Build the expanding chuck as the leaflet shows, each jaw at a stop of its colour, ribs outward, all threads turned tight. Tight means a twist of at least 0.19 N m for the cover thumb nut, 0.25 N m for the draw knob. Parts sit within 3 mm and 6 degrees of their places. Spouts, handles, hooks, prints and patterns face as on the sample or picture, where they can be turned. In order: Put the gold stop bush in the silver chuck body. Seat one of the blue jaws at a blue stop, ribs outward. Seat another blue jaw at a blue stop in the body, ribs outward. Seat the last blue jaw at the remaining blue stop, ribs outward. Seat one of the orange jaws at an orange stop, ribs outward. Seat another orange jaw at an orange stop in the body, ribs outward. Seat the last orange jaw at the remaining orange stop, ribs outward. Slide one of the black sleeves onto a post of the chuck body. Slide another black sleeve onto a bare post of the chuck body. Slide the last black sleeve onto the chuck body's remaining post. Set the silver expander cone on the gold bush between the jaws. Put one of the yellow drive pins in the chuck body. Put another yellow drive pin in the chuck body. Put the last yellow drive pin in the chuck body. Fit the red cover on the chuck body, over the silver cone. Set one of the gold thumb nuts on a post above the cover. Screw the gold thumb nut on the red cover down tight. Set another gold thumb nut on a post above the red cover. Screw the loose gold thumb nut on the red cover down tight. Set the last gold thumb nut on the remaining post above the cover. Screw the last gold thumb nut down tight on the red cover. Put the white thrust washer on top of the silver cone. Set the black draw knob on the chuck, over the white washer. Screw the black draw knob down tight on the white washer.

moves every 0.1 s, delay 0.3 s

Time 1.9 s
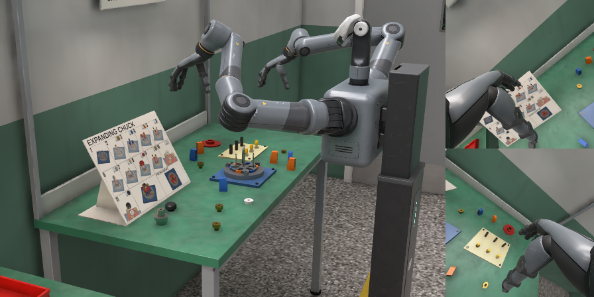C518 R553628867499600500411499546096t517487622i529606624m506607625r482607621e664575838 L475608759500600500589500454096t517513622i529394623m506393625r482393621e511607670

hold
R500497500 L500497500
R500491500e500491500 L500491500e500491500
R500483500e500482500 L500483500e500483500
R500476500e500478500 L501476500e500478500
R501474499e500480500 L501474499e500477502
R500477500e500481500 L500477500e500479501
R500480500e500481500 L500480500e500481500
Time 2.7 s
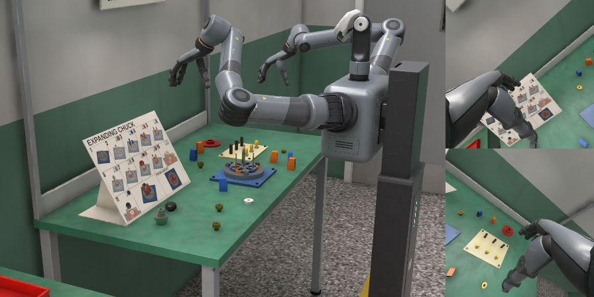C518 R553621867499600500411499546096t517487622i529606624m506607625r482607621e664569839 L475601759500600500589500454096t517513622i529394623m506393625r482393621e511601670

R500482500e500481500 L500481500e500481500
R500482500e500481500 L500482500e500481500
R500482500e500481500 L500483500e500482499
R500486500e500480500 L500487500e500483498
Re500487500 L500494500e500490497
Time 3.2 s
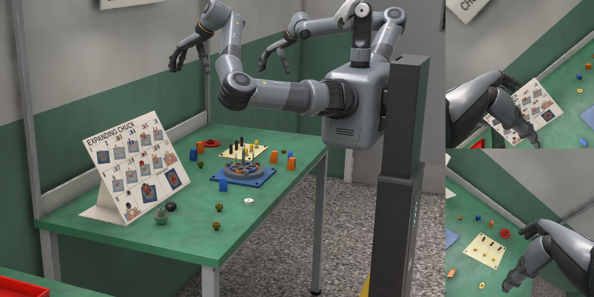C518 R553610867499600500411499546096t517487622i529606624m506607625r482607621e664559838 L475590759500600500589500454096t517513622i529394623m506393625r482393621e511590670

hold
hold
R500499500 L500499500
hold
hold
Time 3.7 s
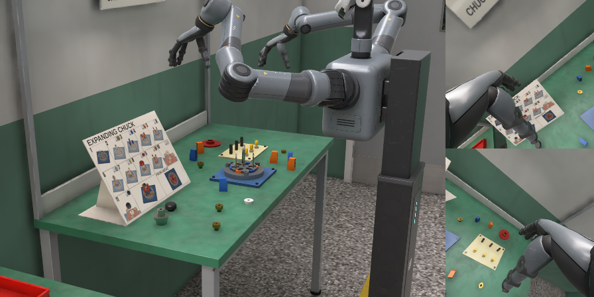C518 R553606867499600500411499546096t517487622i529606623m506607625r482607621e664553839 L475587759500600500589500454096t517513622i529394623m506393625r482393621e511585670

Rm500492500r500498500
Rm500470495r502475501
Rm500447475r505446485
Ri500499500m500449455r504441459
Rm500470458r502462447
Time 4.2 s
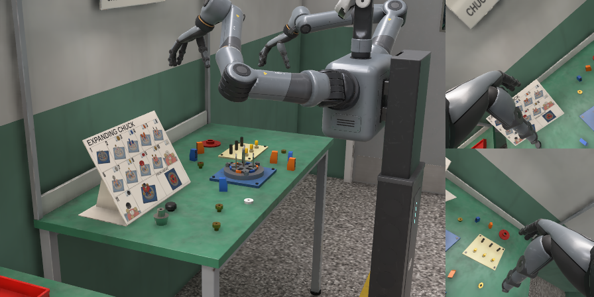C518 R553606867499600500411499546096t517487622i529606623m506595624r483600622e664553838 L475586759500600500589500454096t517513622i529394623m506393625r482393621e511585670

Rr500486466
hold
Rm500499498r500500495
R500502500500499500500t500503501i499492501m500500499
R502511500500495500500t500508502i499486502
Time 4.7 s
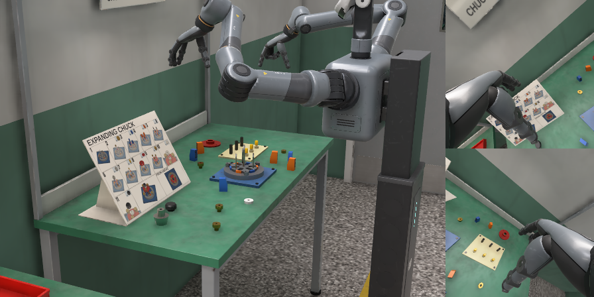C518 R553606867499600500411499546071t517487622i529605624m506544576r487539571e664553838 L475586759500600500589500454096t517513622i529394623m506393625r482393621e511585670

R504523501500491500500t500512502i499485501
R507537502500485501500t500510501i499487500
R508549502500480501500t500511500i499489500
R510557502500477501500t500510500i499488500
R510562502500475501500t500510500i499488500
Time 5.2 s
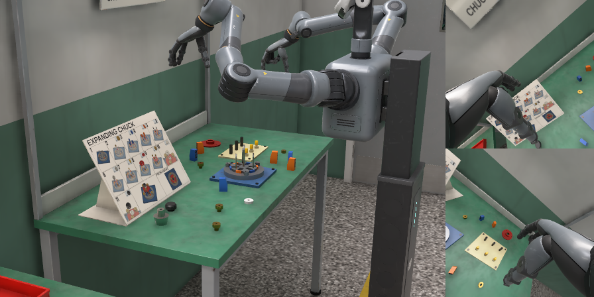C518 R555616867499600500406499534051t517498624i527588625m506544575r487540567e665555839 L475586759500600500589500454096t517513622i529394623m506393625r482393621e511585670

R510563503500474501500t500510500i500493500
R511563503500474500500t500509500i500495500
R511563503500473500500t500508500i500497500
R511561502500471501500t500508500
R509556502500470501500t500501499i500495499m500500499r500500499
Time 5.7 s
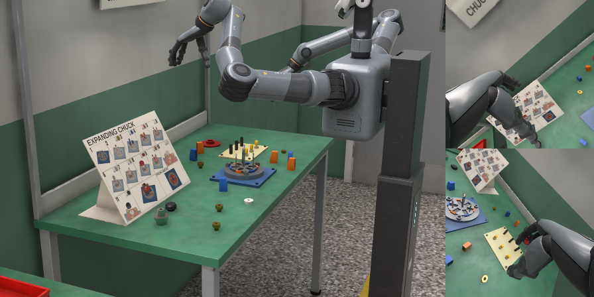C518 R560649869498600499401498489029t517513624i526574625m506544575r487540567e663566849 L475586759500600500589500454096t517513622i529394623m506393625r482393621e511585670

R508550502500473501500t500509498i499488497m500500497r500500497
R508546502501483501500t500501500i500499500m500499500r500500499
R507541501501492500500t500507499i500497499m500500499r500500499
R504532500t500499501i501507502m500500502r500500501
R501521500r500500501
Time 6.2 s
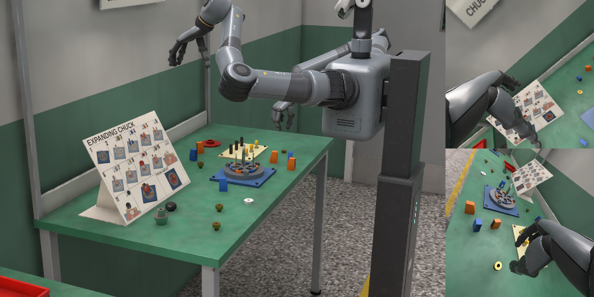C518 R564679870497600497416496445015t517523623i525564623m506544573r487540565e654586859 L475586759500600500589500454096t517513622i529394623m506393625r482393621e511585670

R500510501m500500501
Rt500499500
R500499500
hold
hold
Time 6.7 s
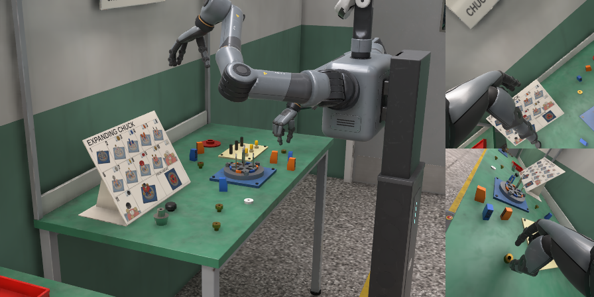C518 R565689870498600498418497443019t517522624i526571625m506544575r487540566e652592861 L475586759500600500589500454096t517513622i529394623m506393625r482393621e511585670

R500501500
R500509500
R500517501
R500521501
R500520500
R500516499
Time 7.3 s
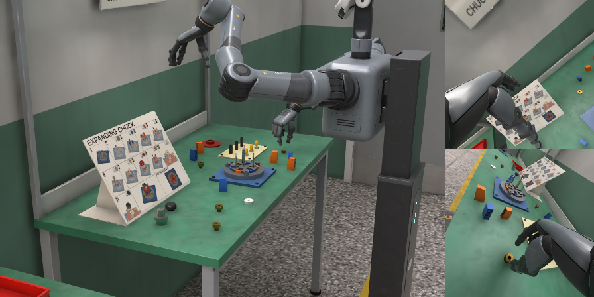C518 R565691870498600498418497443019t517521624i526571625m506544575r487540566e652594861 L475586759500600500589500454096t517513622i529394623m506393625r482393621e511585670

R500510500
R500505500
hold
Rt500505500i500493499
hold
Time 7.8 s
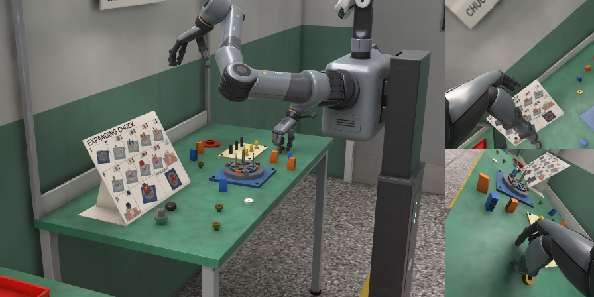C518 R565699870498600498418497443019t517522623i526571625m506544575r487540566e650599861 L475586759500600500589500454096t517513622i529394623m506393625r482393621e511585670

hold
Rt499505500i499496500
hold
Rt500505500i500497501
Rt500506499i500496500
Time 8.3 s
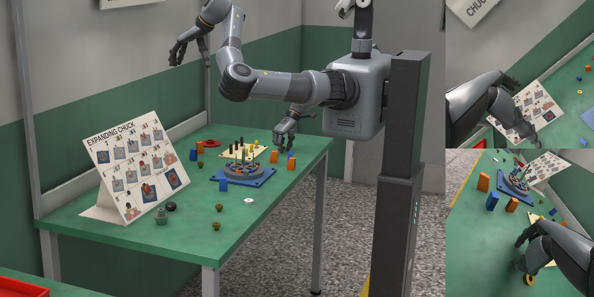C518 R566699871498600499418498443014t517523624i525564624m506544575r487540566e650599861 L475586759500600500589500454096t517513622i529394623m506393625r482393621e511585670

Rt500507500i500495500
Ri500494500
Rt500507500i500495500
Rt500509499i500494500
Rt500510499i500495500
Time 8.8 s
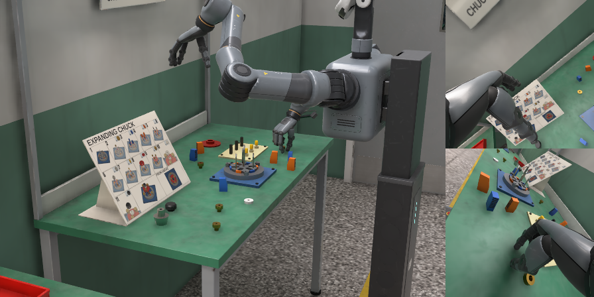C518 R566699871498600499418498443010t517525624i525558625m506544575r487540566e650599861 L475586759500600500589500454096t517513622i529394623m506393625r482393621e511585670

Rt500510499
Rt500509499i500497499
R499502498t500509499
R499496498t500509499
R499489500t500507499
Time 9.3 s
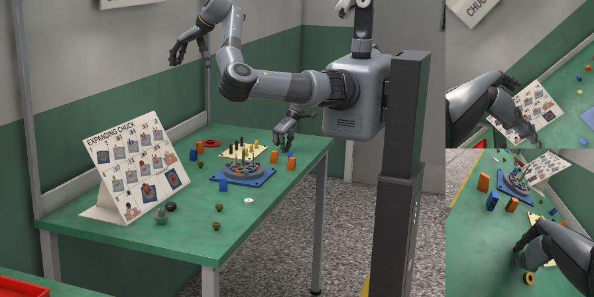C518 R566699871498600499418498443001t517530625i524551625m506544575r487540566e650599861 L475586759500600500589500454096t517513622i529394623m506393625r482393621e511585670

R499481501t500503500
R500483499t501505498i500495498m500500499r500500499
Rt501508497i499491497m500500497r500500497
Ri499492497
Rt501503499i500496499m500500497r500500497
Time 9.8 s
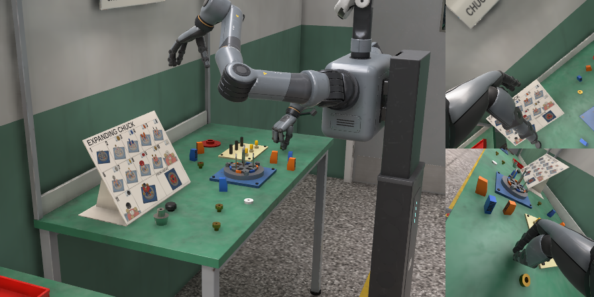C518 R565693871498600498418497443000t516539624i524551625m506544575r487540566e652595861 L475586759500600500589500454096t517513622i529394623m506393625r482393621e511585670

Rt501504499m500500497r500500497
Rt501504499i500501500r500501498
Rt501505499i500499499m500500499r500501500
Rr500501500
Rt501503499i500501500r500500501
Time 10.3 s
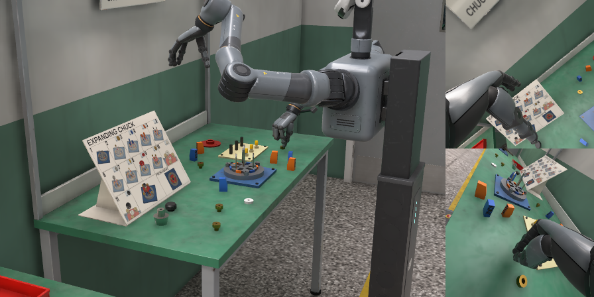C518 R565692870498600498418497443000t516539623i524549624m506544570r487540562e652595861 L475586759500600500589500454096t517513622i529394623m506393625r482393621e511585670

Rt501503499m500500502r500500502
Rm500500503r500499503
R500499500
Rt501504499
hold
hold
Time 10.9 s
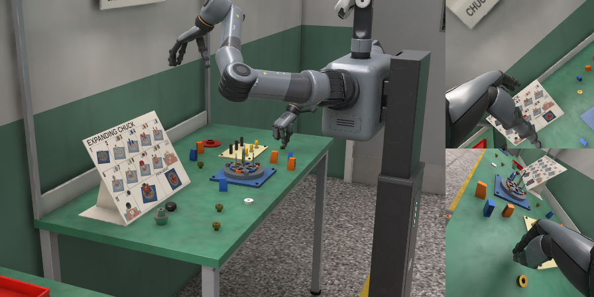C518 R565692870498600498418497443000t515538624i524548624m506544572r487540564e652595861 L475586759500600500589500454096t517513622i529394623m506393625r482393621e511585670

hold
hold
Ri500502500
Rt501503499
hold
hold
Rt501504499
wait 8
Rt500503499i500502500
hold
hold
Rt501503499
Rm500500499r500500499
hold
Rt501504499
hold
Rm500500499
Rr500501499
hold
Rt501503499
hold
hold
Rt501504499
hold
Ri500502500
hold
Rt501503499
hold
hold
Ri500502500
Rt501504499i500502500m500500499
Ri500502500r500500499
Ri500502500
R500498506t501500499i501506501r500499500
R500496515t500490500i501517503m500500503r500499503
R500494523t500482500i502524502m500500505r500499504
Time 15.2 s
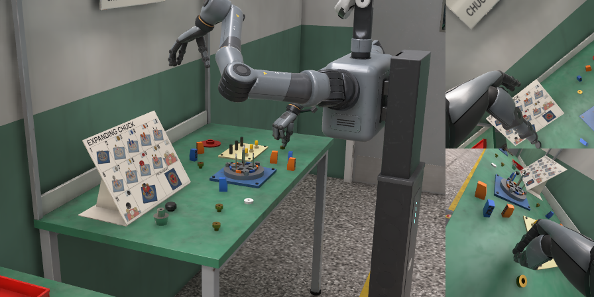C518 R565692870498600498418497443000t515538623i524548624m506544570r487541562e652595861 L475586759500600500589500454096t517513622i529394623m506393625r482393621e511585670

R501494529t500483500i502522501r500500504
R501494526t501490500i502516499
R500495520i501505498
R500497510
R500499503t501501500i500498499
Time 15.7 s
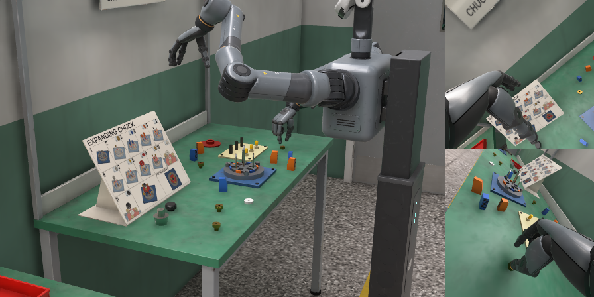C518 R565689882497600498418497443021t515520623i526572626m506544575r487540567e650597862 L475586759500600500589500454096t517513622i529394623m506393625r482393621e511585670

hold
hold
hold
R500508501t500501501i500499500
R500517501
R500521500e494510501
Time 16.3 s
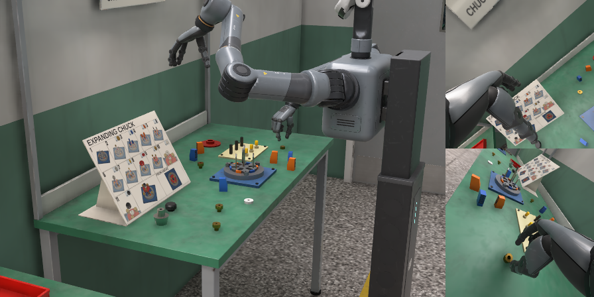C518 R565689885498600498418497443021t517521623i526572625m506544575r487540567e649598862 L475586759500600500589500454096t517513622i529394623m506393625r482393621e511585670

R500520500e493509501
R500516499
R500511499
R500505500
hold
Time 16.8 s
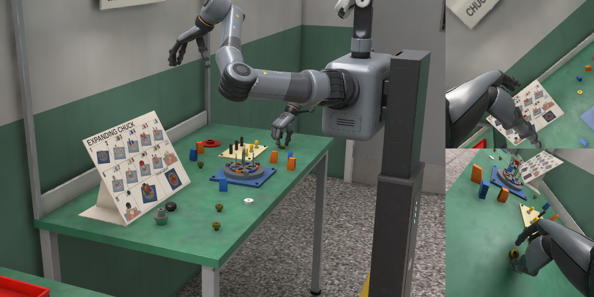C518 R565698885498600498418497443020t517522624i526571625m506544575r487540567e646603862 L475586759500600500589500454096t517513622i529394623m506393625r482393621e511585670

Rt500505500i499495500
hold
Rt500505500i500495500
Rt500506500i500495500
Rt500506500i500495500
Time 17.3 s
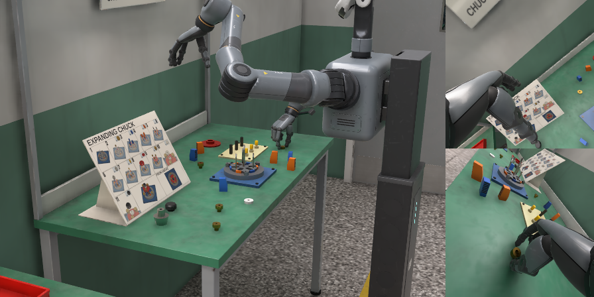C518 R566699885498600499417498444017t517523624i525568625m506544575r487540567e646604862 L475586759500600500589500454096t517513622i529394623m506393625r482393621e511585670

Rt500507500i500495500
Rt500508499i500494500
Rt500509499i500494500
Rt500505499i500498500
Rt501508498i500495498m500500499r500500499
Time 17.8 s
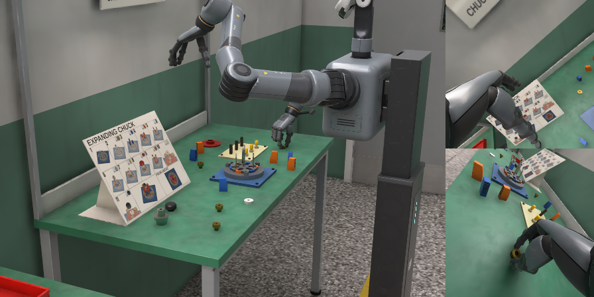C518 R566698885498600499417498444011t517525625i525561625m506544575r487540567e646603862 L475586759500600500589500454096t517513622i529394623m506393625r482393621e511585670

Rt501512497i500492496m500500497r500500497
Rt501515496i499489496
R499501499i499490496m500500497r500500497
R499496499m500500497r500500497
R499488500m500500497r500500497
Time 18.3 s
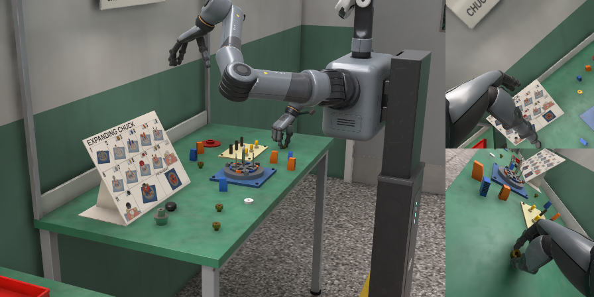C518 R566699885498600499417498444008t516527624i525559625m506544572r487540565e646604862 L475586759500600500589500454096t517513622i529394623m506393625r482393621e511585670

R500481500t503513497m500500497r500500497
R500483499
R500491499t504512497m500500497r500500497
hold
R500500501m500500497r500501498
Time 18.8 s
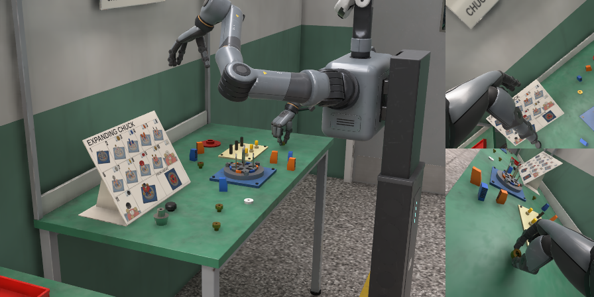C518 R565693885498600498418497443007t515528624i525560625m506544568r487540560e648600862 L475586759500600500589500454096t517513622i529394623m506393625r482393621e511585669

hold
hold
Rm500501498r500501499
R498496496
R495490491
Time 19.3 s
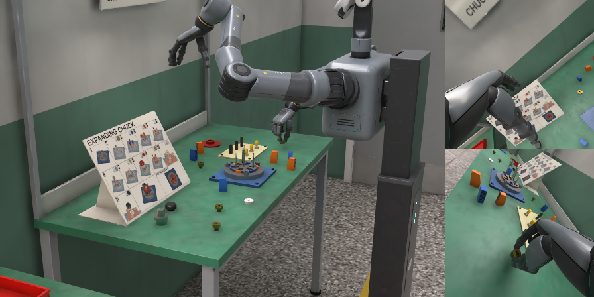C518 R565692885498600498418497443007t516528624i525560625m506544565r487541558e648600862 L475586759500600500589500454096t517513622i529394623m506393625r482393621e511585670

R490485481
R484482469500498501500
R478480458499496501500
R475480451499496501500
R473481448499496501500
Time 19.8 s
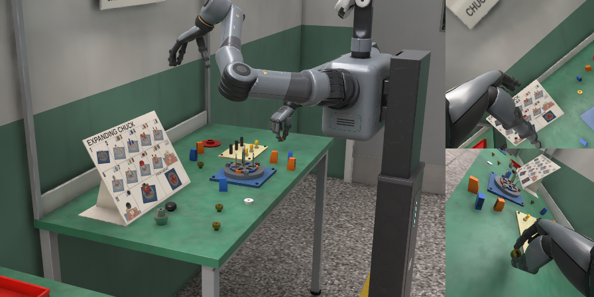C518 R561687877497600498418496443008t516528624i525560625m506545563r487542557e649596862 L475586759500600500589500454096t517513622i529394623m506393625r482393621e511585670

R473482447499496501500e491497502
R472482447499496501500e487499503
R472482447499496501500
R472482446499496501500
R473482446499496501500
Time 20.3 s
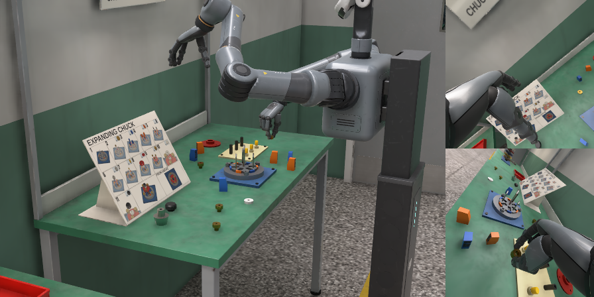C518 R547676849496600496423494436008t516528624i525560625m506545563r487542557e646593862 L475586759500600500589500454096t517513622i529394623m506393625r482393621e511585670

R473482447499496501500
R473482447499496501500
R473483447499496501500t504512497i499488496r500501499e466511501
R473484449499496501500
R476487454499496501500
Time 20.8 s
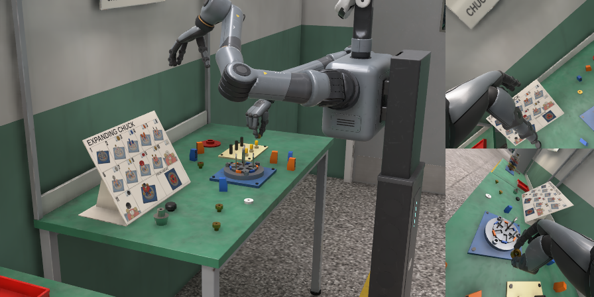C518 R532666820495600494428492431008t516528624i525560625m506545563r487542557e633600864 L475586759500600500589500454096t517513622i529394623m506393625r482393621e511585670

R480492461
R487501474
R494511489
R499512498
R501507501
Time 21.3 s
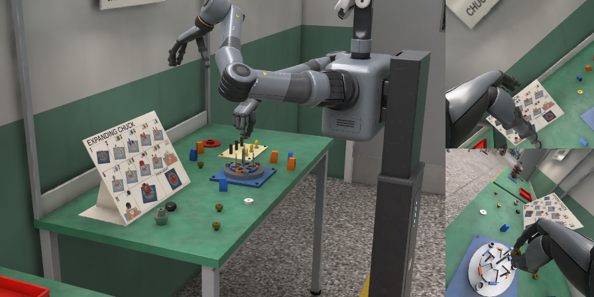C518 R520662797495600493432491427008t517528624i525560625m506545563r486543556e616606862 L475586759500600500589500454096t517513622i529394623m506393625r482393621e511585670

hold
hold
hold
hold
hold
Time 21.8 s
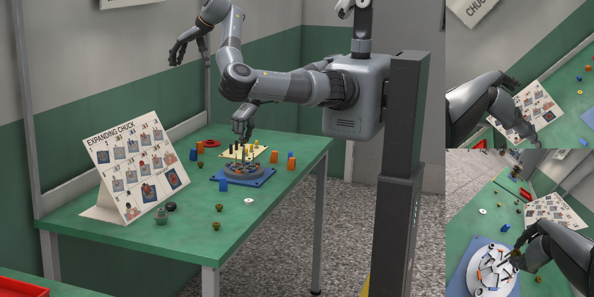C518 R520665797494600493432491427008t517528624i525560625m506545563r486543556e615608862 L475586759500600500589500454096t517513622i529394623m506393625r482393621e511585670

R500503500
R499507500
R499508500
R500507500
R500510500
R500514500
